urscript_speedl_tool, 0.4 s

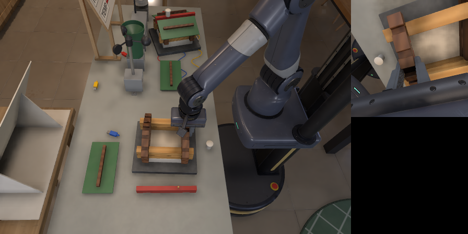R 73 717 428, 0 100 0, -100 0 1, 24. Base. Camera 839, 4 82 57, 100 -5 0

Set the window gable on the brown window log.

speedl(in_tool([0.000, 0.000, 0.000, 0.00, 0.00, 0.00]), a=5)
rq_move(168)
set_base([0.000, 0.000, 0.000])
